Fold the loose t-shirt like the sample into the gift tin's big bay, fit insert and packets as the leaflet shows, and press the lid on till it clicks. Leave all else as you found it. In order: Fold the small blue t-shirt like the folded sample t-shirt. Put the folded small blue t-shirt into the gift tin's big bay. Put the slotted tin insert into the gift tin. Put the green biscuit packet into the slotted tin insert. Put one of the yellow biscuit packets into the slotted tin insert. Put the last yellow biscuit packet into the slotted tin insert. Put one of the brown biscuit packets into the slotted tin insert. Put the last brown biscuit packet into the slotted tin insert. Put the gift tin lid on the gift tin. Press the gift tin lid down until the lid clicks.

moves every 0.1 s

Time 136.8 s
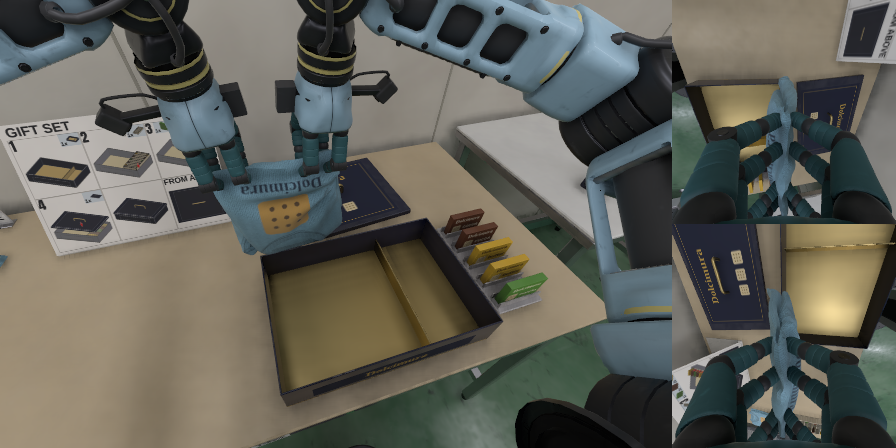C546 R493558337486598515529518406004t518487628i519507627m481509627r481491627e571528314 L465558329502598520471481594003t519511628i519492627m481493627r481512629e408523268 E483546

B500461501
B500470500
B500479500
B500488500
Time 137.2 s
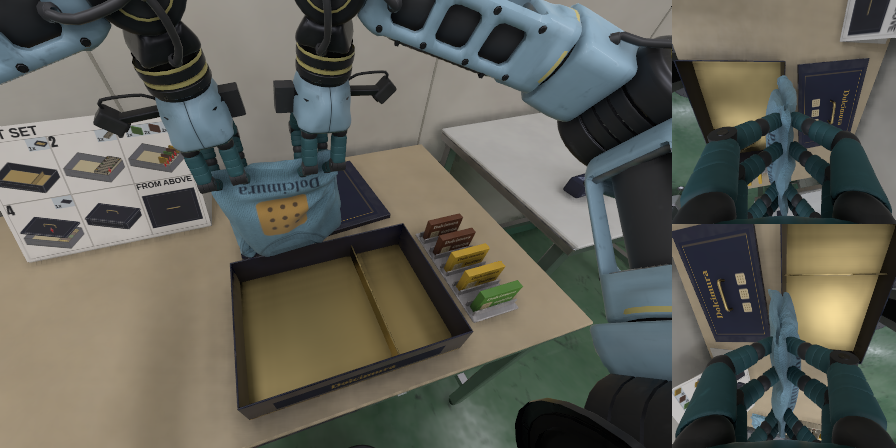C546 R493558337486598515529518406004t518487628i519507627m481509627r481491627e571528314 L464558329502598520471481594003t519511628i519492627m481493627r481512629e407523267 E483546

hold
hold
hold
hold
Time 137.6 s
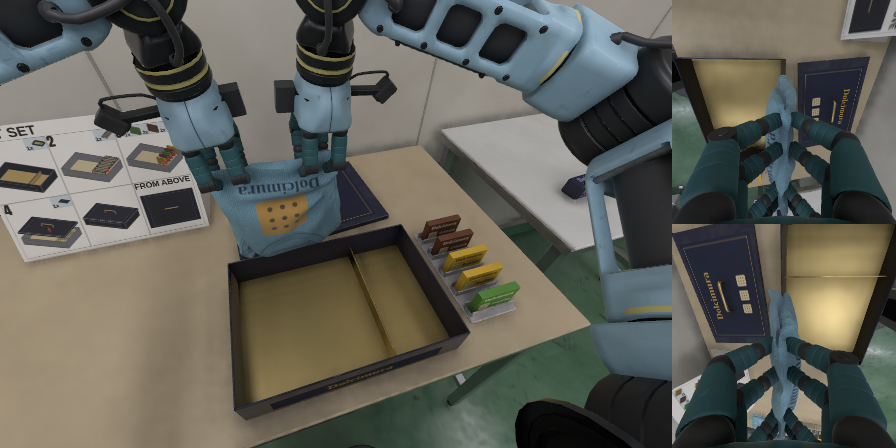C546 R493558337486598515529519406004t518487628i519507627m481509627r481491627e572528314 L465558329503598521471481594003t519511628i519492627m481493627r481512629e409523268 E483546

hold
R503500495 L502500495
R503500489 L503500489499500500500
R504500484499500500500 L504501483
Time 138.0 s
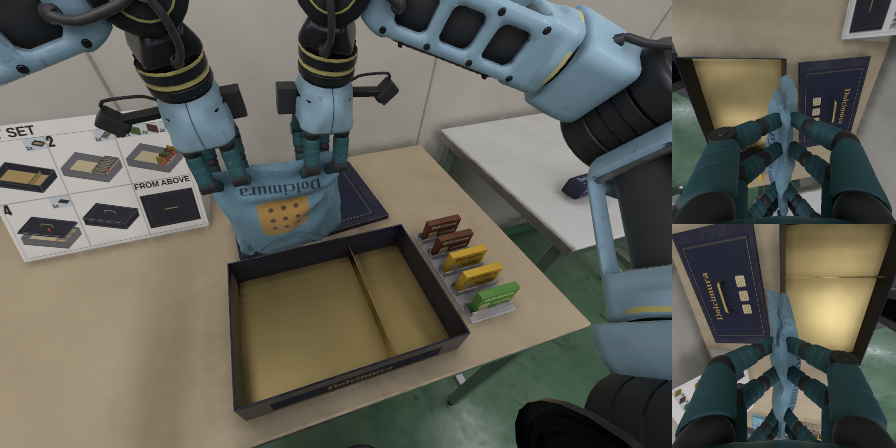C546 R494558336486598515529519406004t518487628i519507627m481509627r481491627e573528313 L465558328503598520471481594003t519511628i519492627m481493627r481512629e408523267 E483546

R505501480498500499500 L505501480498500499500
R506503477 L506503477
R507504475498500499500 L507504475498500499500
R507505473498500499500 L508506473498500499500
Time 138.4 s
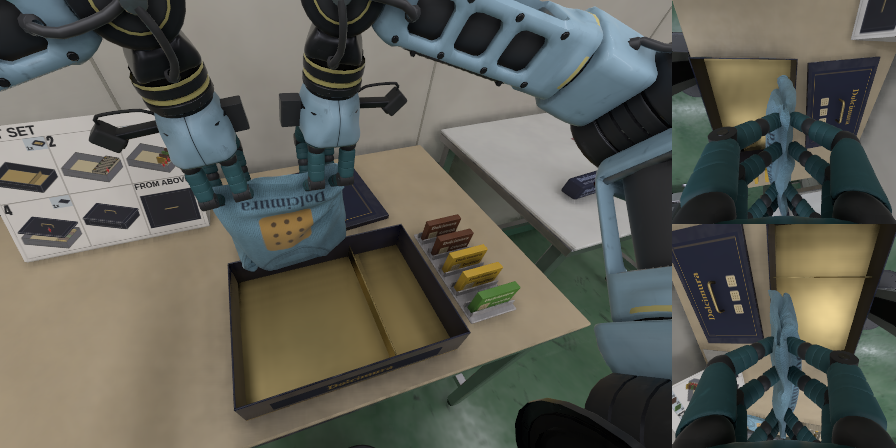C546 R495559329486598513529517406004t518487628i519507627m481509627r481491627e575529313 L467559321503598519471483594003t519511628i519492627m481493627r481512629e406523266 E483546

R508506471497500499500 L508507471497501499500
R509508470497500499500 L509508470497501499500
R509510470497500499500 L509510469496500499500
R509511470497500499500 L509511469
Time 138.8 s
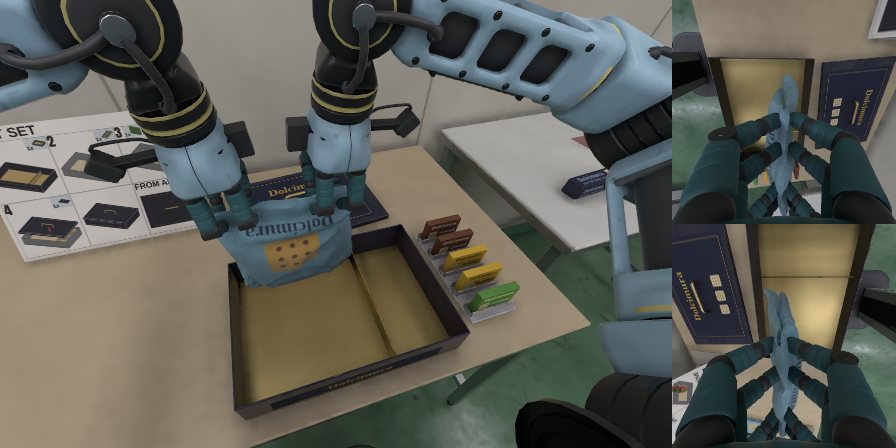C546 R498562321487599511529515405004t518487628i519507627m481509627r481491627e578529312 L470561313504598517471485595003t519511628i519492627m481493627r481511629e403523265 E483546

R509512470497500499500 L508512469496500499500
R509512469496500498500 L508513469
R509513470i500469477 L509514470496501499500
R508514471496500498500 L509515471496500499500
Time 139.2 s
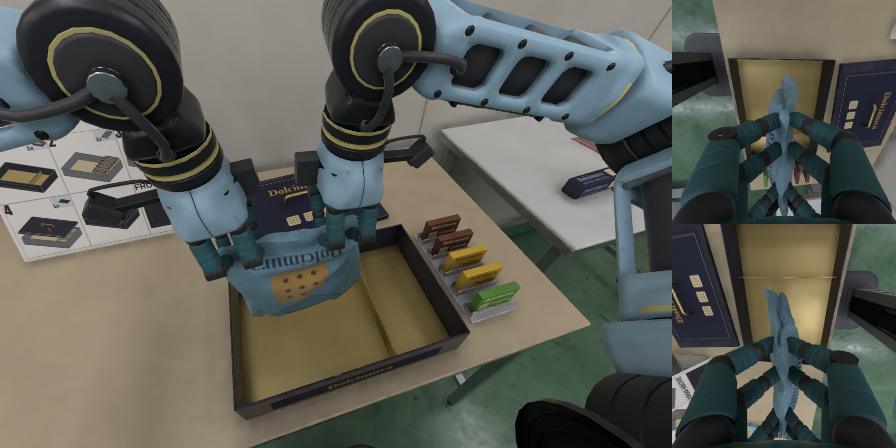C546 R501566312488599508529511405004t518487628i519507627m481509627r481491627e581531312 L473565303505599514471488595003t519511628i519492627m481492628r481511629e401524264 E483546

R508515473496500499500 L508515472496500499500i500532477
R508516474495500499500 L507516474496500499500
R507517476496501499500 L507517476496501499500
R507518478496500498500e504503499 L507518478496500499500
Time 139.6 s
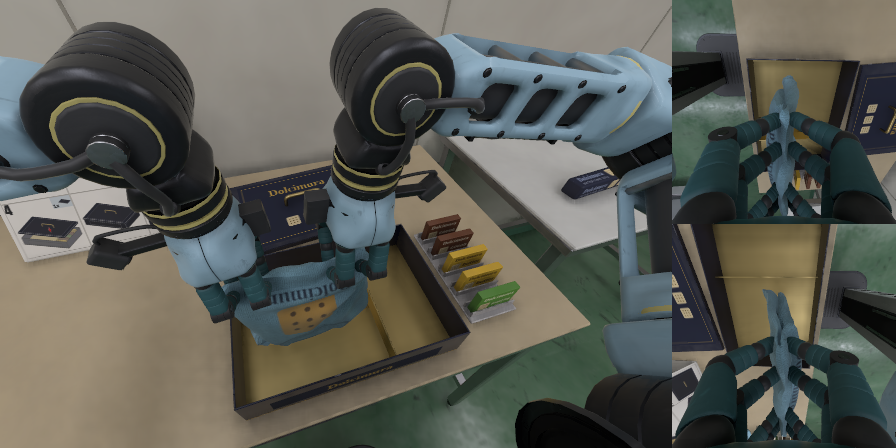C546 R504572302490599504530507405004t518487628i519507627m481509628r481491627e583532312 L476572293506599509471493595003t519511628i519492627m481492628r481511629e400526264 E483546

R506518480496500498500 L506518480496500499500
R505517482496500499500r500533476 L505517482496500499500
R504515484497500499500 L504516483496501499500r500464474
R504513486497500499500 L504514486
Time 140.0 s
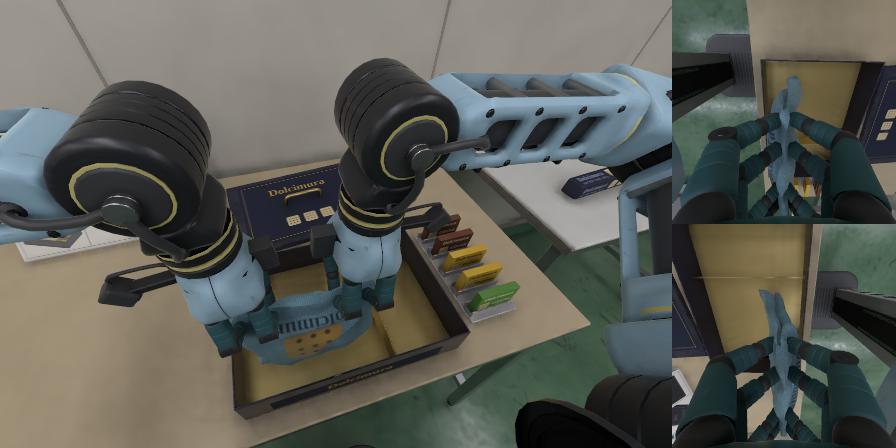C546 R506578296491600500530502405004t518488628i519507627m481509628r481491627e584534311 L477577287507600505470498596003t519511628i519492627m481492628r481511629e400527264 E483546

R503511489 L503512488498500499500
R502507492
R501503496499501500500 L501503496
hold
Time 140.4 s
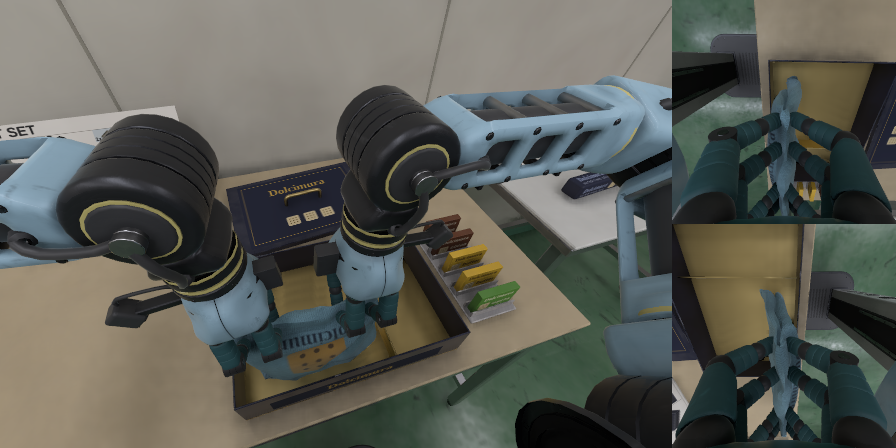C546 R506581293492600498530500405004t518488628i519507627m481509628r481491627e585535312 L478581284508600503470499595003t519511628i519492627m481492628r481511629e400529265 E483546

Lm500534475
R500500499
hold
hold
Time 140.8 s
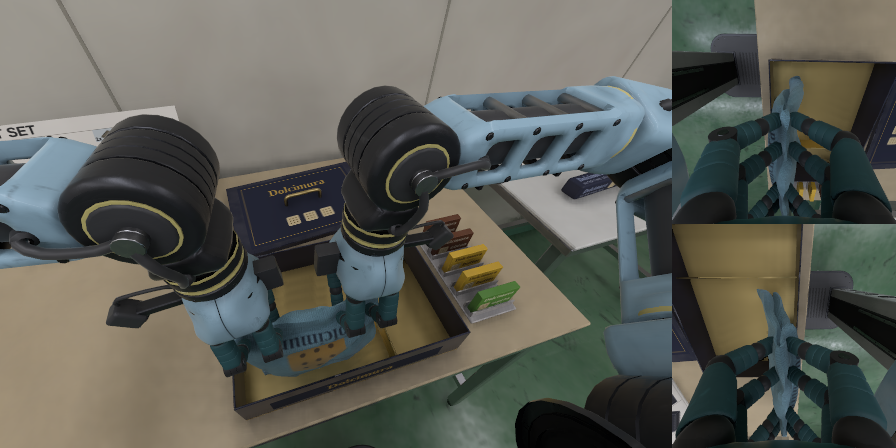C546 R506581293491600497529500404004t518488628i519507627m481509628r481491627e585535312 L478581284508600503470500595003t519511628i519492627m481492628r481511629e400529265 E483546

hold
hold
hold
hold
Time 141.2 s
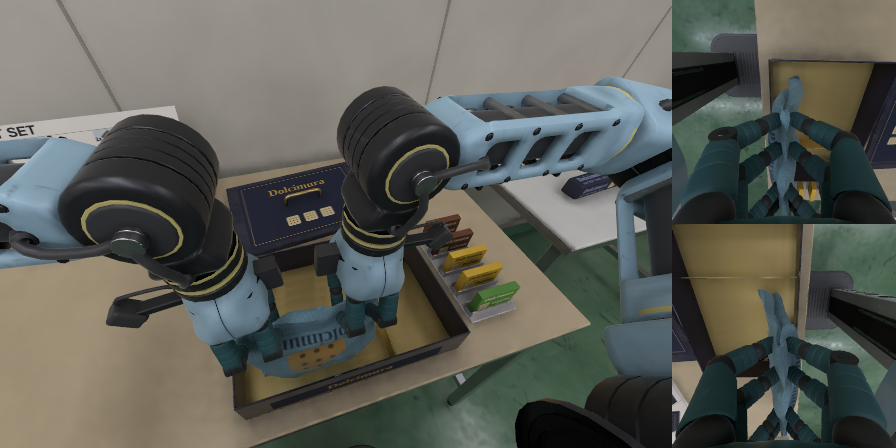C546 R506581293492600497529500404004t518488628i519507627m481509628r481491627e585535312 L478581284508600503470500595003t519511628i519492627m481492628r481511629e400529265 E483546

hold
hold
R500502497 L500502497
R500504495 L500504495
R500506494 L500506495
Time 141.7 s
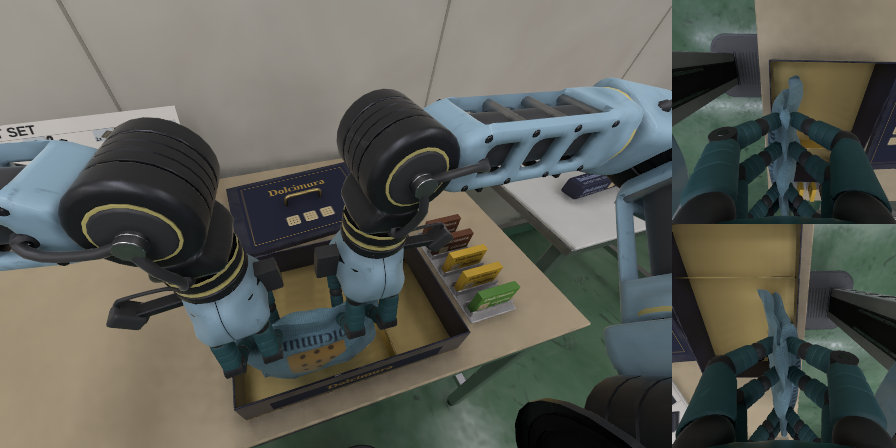C546 R506581293492600497529500404004t518488628i519507627m481509628r481491627e585535312 L478581284508600503470500595003t519511628i519492627m481492628r481511629e400529265 E483546

R500507495 L500507495499501500500e499501500
R500508497499500500500 L500508497e499501500
R499508500499500499500 L499509499498500499500
R498509505497500499500 L498509504497500499500
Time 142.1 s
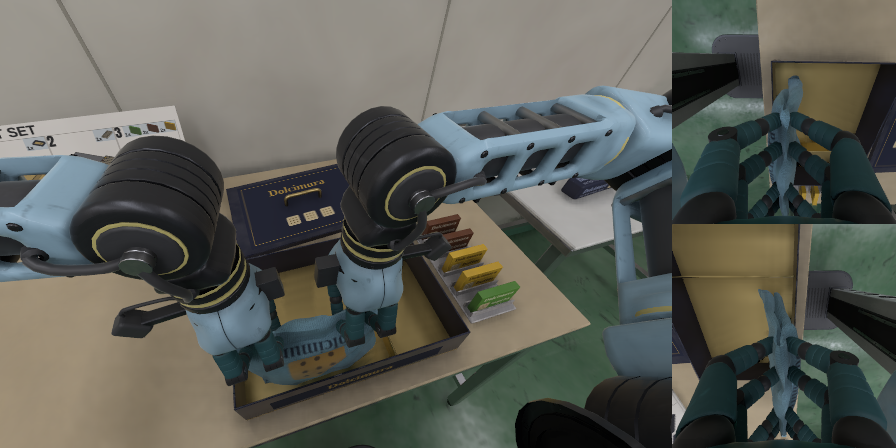C546 R506584292492600497529499404004t518488628i519507627m481509628r481491627e584536312 L478584283508600502471501596003t519511628i519492627m481492628r481511629e400529265 E483546

R496509510496500499500 L496509510496500498500
R495510515495500499500 L495510515495500498500
R494511517495500498500 L494511517495500498500
R494512518496500498500 L494513518495500499500
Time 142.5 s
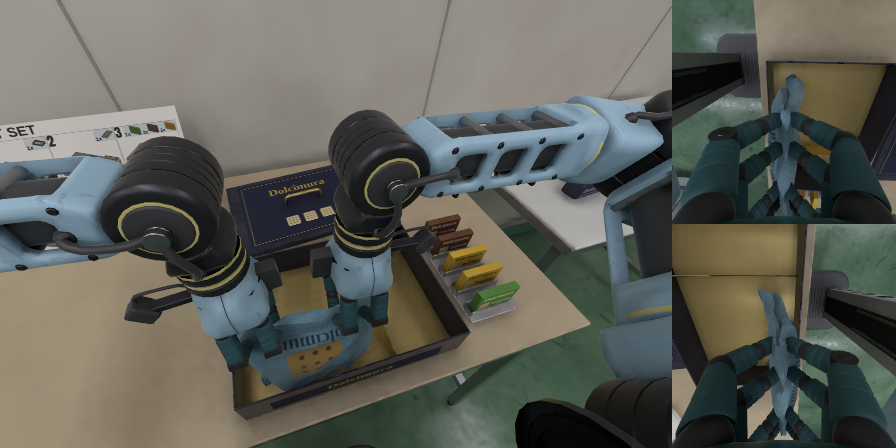C546 R505587296493599491530494405004t518488628i519507627m481509628r481491627e583539313 L477587287510599496471507595003t519511628i519492627m481492628r481511629e399533266 E483546

R494514517496500498500i500468477 L494514517496500499500
R495515517496500499500 L494516517496500499500
R495516517495501499500 L494516517496500498500
R495517518495501499500i500468476 L494517518495500498500
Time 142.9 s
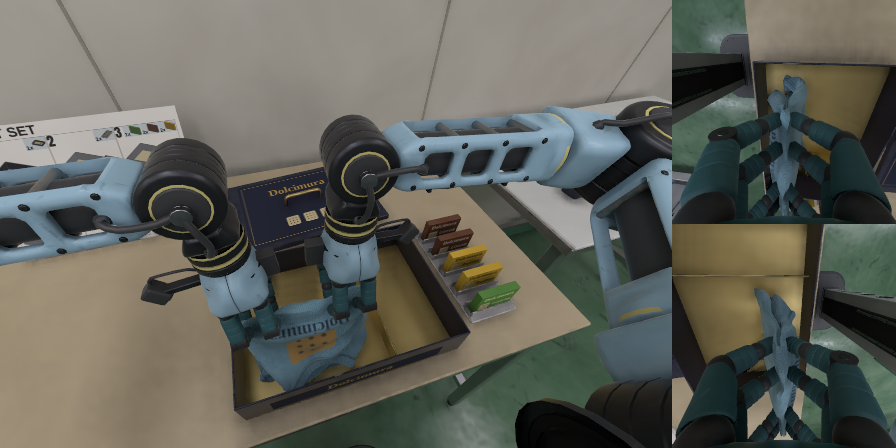C546 R503592302495599486530488405004t518488628i519508627m481510628r481491627e582542314 L475592293512599491471512595003t519511628i519492627m481492628r481511629e399537267 E483546

R494518518496500499500m500466475 L494518517495500498500
R494517517496500499500 L495518517496500499500m500534474r500464474
R495517516497500499500 L495517516497500499500
R495516515497501499500 L495516515498500499500
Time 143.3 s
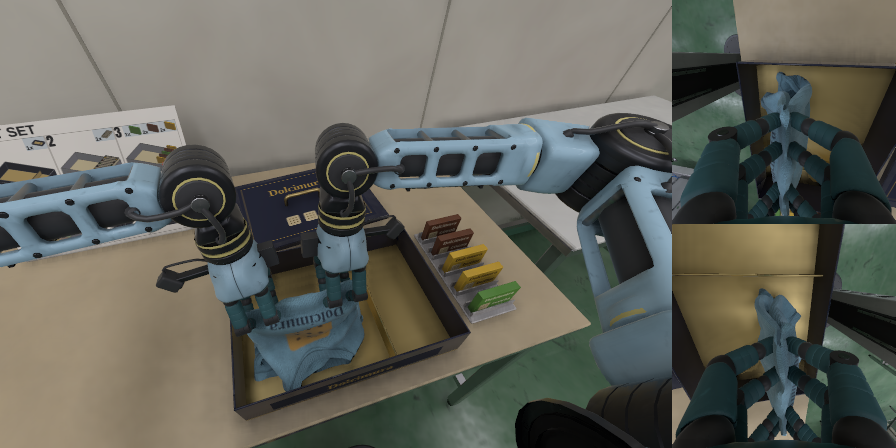C546 R501598308497598480529482406004t518488628i519508627m481510628r481492627e579546316 L473599299514598485471519594003t519510628i519491627m481492628r481511629e400541269 E483546

R495516515498500499500 L495515515498500499500
R495515514498500499500 L495515514498500499500
R496515513498500499500 L495515513
R496514512 L496514512498500499500
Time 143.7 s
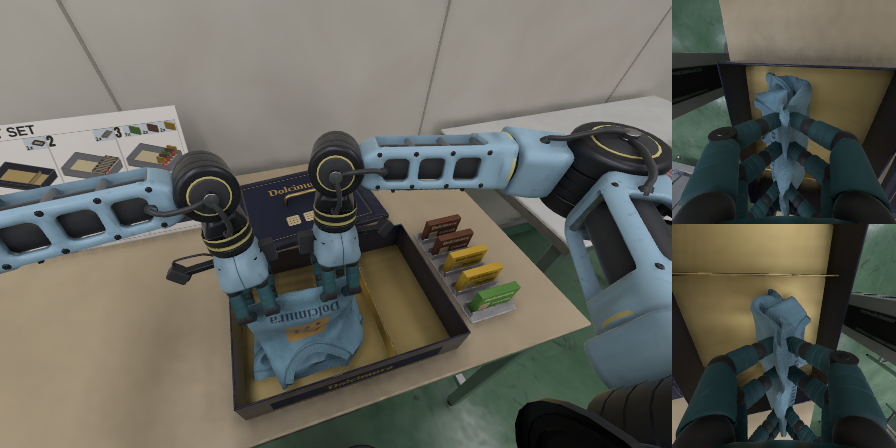C546 R500604313498597477529479407004t518488628i519508627m481510628r481492627e577548317 L472604304515597482471522593003t519510628i519491627m481492628r481511629e401545270 E483546

R496513511499501500500 L496513511
R497512510499501500500 L497512510
R497510509499500500500 L497511509499500500500
R498509507499500499500 L498509507
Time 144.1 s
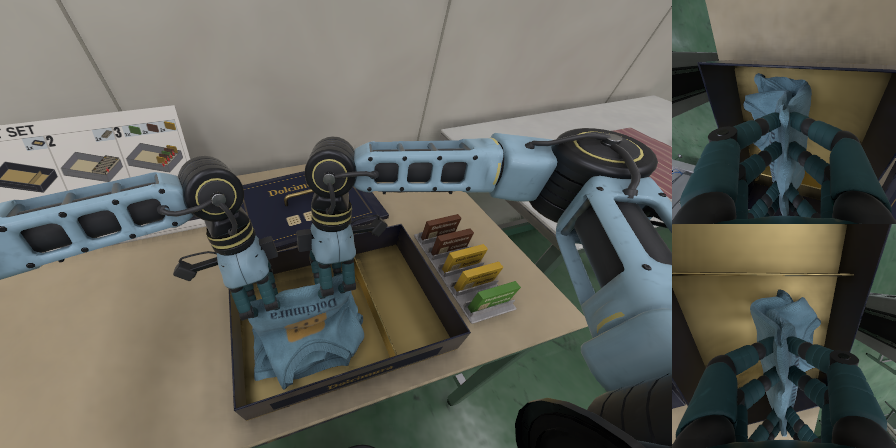C546 R499608317498597475529477407004t518488628i519508627m481510628r481492627e575550317 L471608308515597480472523593003t519510628i519491627m481492628r481511629e402547272 E483546

R498507505499500499500 L498507506499500500500
R499504503 L498504503
L499502501
hold
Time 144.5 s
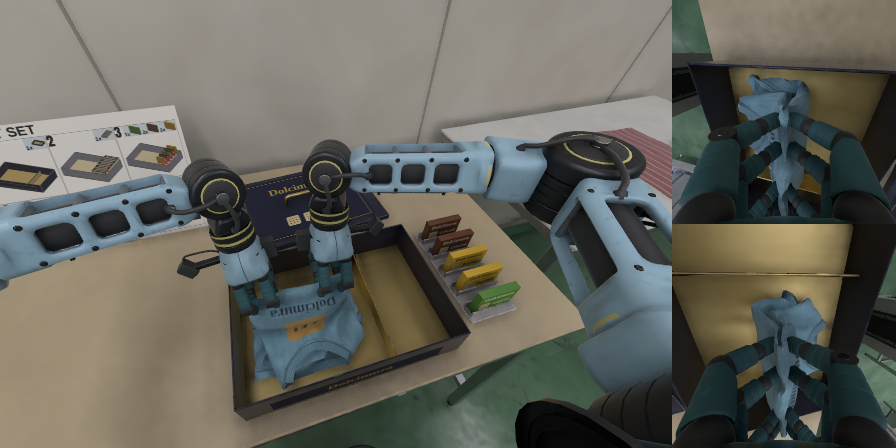C546 R498610318499597474529476407004t518488628i519508627m481510628r481492627e573551318 L470610310515597479472524593003t519510628i519491627m481492628r481511629e403548272 E483546

hold
R500500499
hold
hold
hold
hold
R500499499
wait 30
R499500503 L499500502
R498501507 L498501506
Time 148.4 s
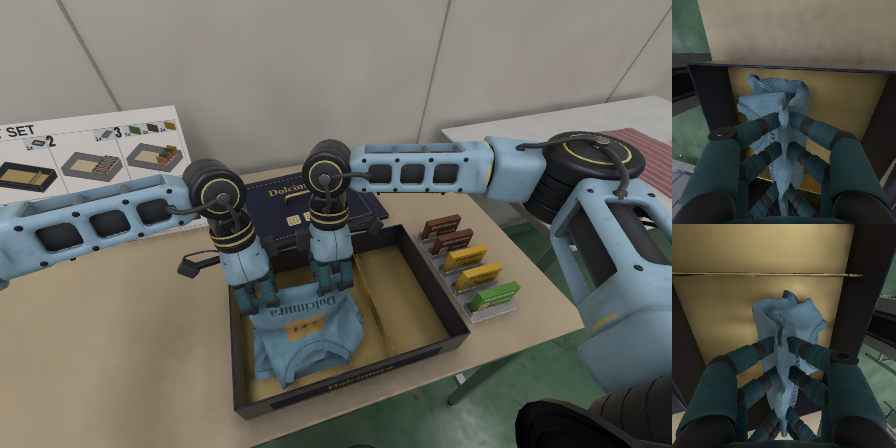C546 R498610319499597475529476407004t518488628i519508627m481510628r481492627e573551318 L470610310515597479472524593003t519510628i519491627m481492628r481511629e403548272 E483546

R496503511501500501500 L496503511501500500500
R495505514 L495505515502500500500
R495506517502501501500e492499501 L494506517
R494508518503501501500 L494507518503500501500
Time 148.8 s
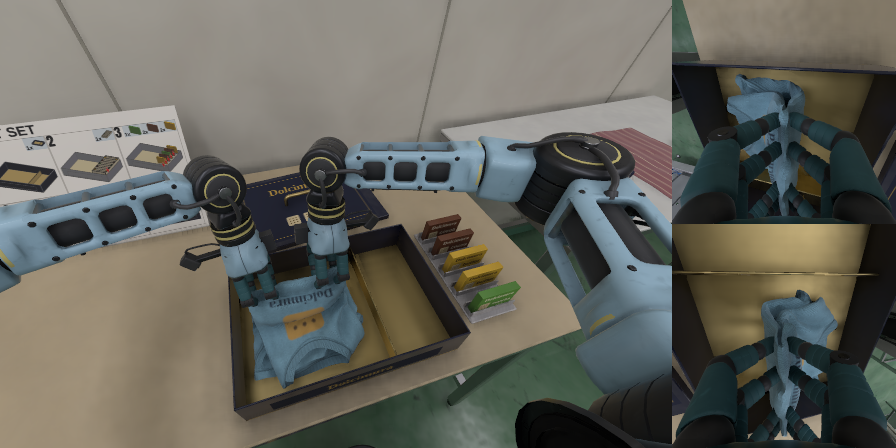C546 R497612323498597475529477407004t518488628i519508627m481510628r481492627e571552318 L469612315515597480472523593003t519510628i519491627m481492628r481511629e405549273 E483546

R494509518504501501500 L494509518504500501500
R494510517504500501500 L495510517504500501500
R495511516505500501500 L495511515505500501500
R496511514505500502500 L495511514505500502500
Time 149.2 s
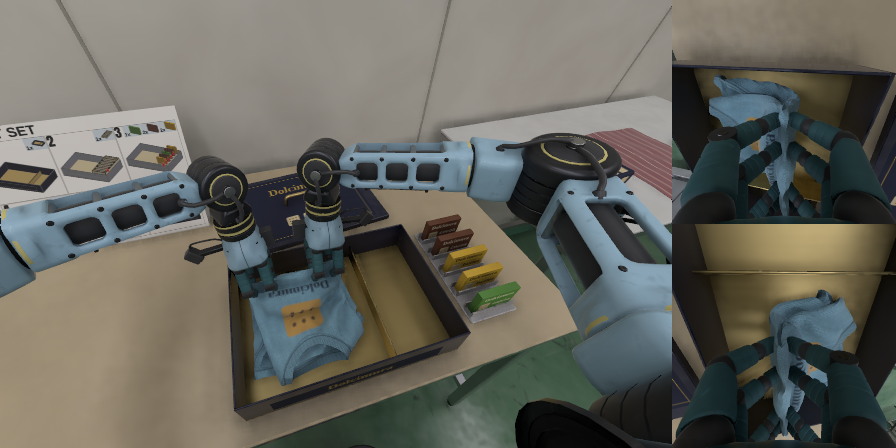C546 R494616330497598480529481406004t518488628i519508627m481510628r481492627e569552319 L467616322514598485471519594003t519510628i519491627m481492628r481511629e407551275 E483546

R497511511505500502500 L496510511505500502500
R497509508 L497509508504500501500
R498506505503500501500 L499506504503500501500
L499503502
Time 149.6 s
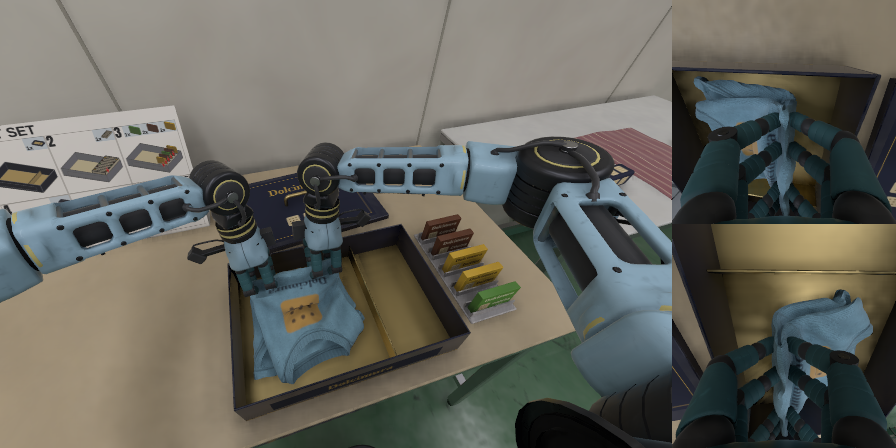C546 R493619333496599484529486406004t518488628i519508627m481510628r481492627e568554319 L466619325513599489471515595003t519510628i519491627m481492628r481511629e407552275 E483546

R500500500
hold
hold
hold
L500499499
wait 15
Rt500524487i500468477m500466476r500532477 Lm500534475
Rt500516492i500477486m500475485r500524486 Lt500484492i500524486m500525484r500473484
Rt500501500i500497499m500495498r500503499 Lt499500500i500503499m500504498r500494497
Rt500490502i500513503m500511502r500488503 Lt500511503i500488503m500487502r500510502
